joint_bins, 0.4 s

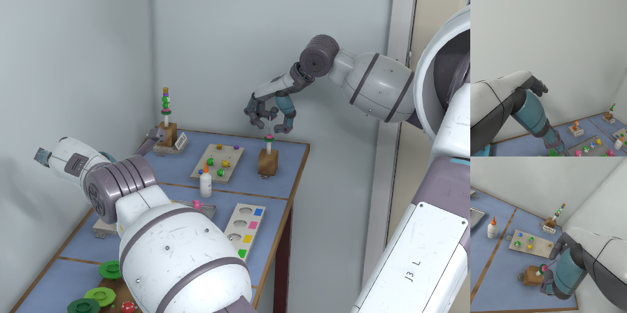R joints 10 37 6 107 31 -75 13, 604 -477 916, 1 -1 -100, 99 -13 1, 15, tips 24 33 133, 26 83 135, 9 55 92. L joints 15 54 -9 119 65 -37 43, 635 252 1129, 27 -72 -63, -95 -10 -29, 119, tips 21 13 152, 30 -130 154, 6 -130 154. Torso joints 569. Base. Camera -76 1231 1762, 37 -81 -45, -91 -42 2

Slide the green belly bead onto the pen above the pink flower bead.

141 128 121 130 126 117 133 32 128 128 128 128 128 128 128 128 128 128 128 128 128 128 128 128 255 128 128 128 128 128 128 128 128 128 128 128 128 128
